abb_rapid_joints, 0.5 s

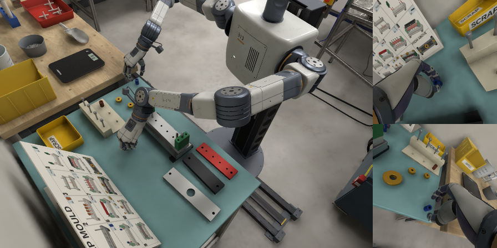R joints 60 83 -71 128 52 -58 52, 469 -334 903, 0 -1 -100, 100 4 0, 40, tips 15 19 124, 24 74 126, 6 75 125, -10 40 66, -21 39 59. L joints 98 4 -118 75 65 -67 100, 654 -12 879, 1 0 -100, -95 -30 -1, 10, tips 15 -33 124, 24 -57 126, 6 -60 125, -9 -40 63, -21 -39 57. Torso joints 662. Base. Camera 784 535 1709, -36 -49 -79, -84 54 5
T_ROB_R: MoveAbsJ [60.0,83.3,-71.3,127.7,51.7,-57.6,52.0], vmax, fine, tool0;
T_ROB_R: g_MoveTo 40.2;
T_ROB_R: Set_thumb [14.8,19.3,124.4];
T_ROB_R: Set_index [24.0,74.4,125.8];
T_ROB_R: Set_middle [6.1,74.6,125.4];
T_ROB_R: Set_ring [-9.6,40.3,66.0];
T_ROB_R: Set_little [-21.4,38.6,59.1];
T_ROB_L: MoveAbsJ [97.7,3.9,-118.1,74.7,64.9,-66.9,99.7], vmax, fine, tool0;
T_ROB_L: g_MoveTo 10.0;
T_ROB_L: Set_thumb [14.9,-33.2,123.9];
T_ROB_L: Set_index [23.7,-56.6,125.6];
T_ROB_L: Set_middle [6.4,-59.7,125.1];
T_ROB_L: Set_ring [-9.4,-40.2,63.4];
T_ROB_L: Set_little [-20.9,-39.1,57.1];
Set_torso [661.7];
Set_base [0.0,0.0,0.0];

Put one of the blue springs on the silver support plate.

T_ROB_R: MoveAbsJ [60.0,83.4,-71.3,127.7,51.7,-57.5,52.0], vmax, fine, tool0;
T_ROB_R: Set_thumb [14.6,19.3,124.2];
T_ROB_R: Set_middle [6.1,75.3,125.4];
T_ROB_R: Set_ring [-9.7,40.2,66.0];
T_ROB_R: Set_little [-20.5,38.6,58.9];
T_ROB_L: MoveAbsJ [99.5,4.5,-117.1,75.8,66.3,-68.1,98.8], vmax, fine, tool0;
T_ROB_L: g_MoveTo 0.0;
T_ROB_L: Set_thumb [16.2,-41.1,121.6];
T_ROB_L: Set_index [22.7,-51.7,124.3];
T_ROB_L: Set_middle [6.4,-55.8,123.1];
T_ROB_L: Set_ring [-9.8,-40.6,58.3];
T_ROB_L: Set_little [-20.8,-39.5,53.2];
Set_base [0.0,-0.1,0.0];
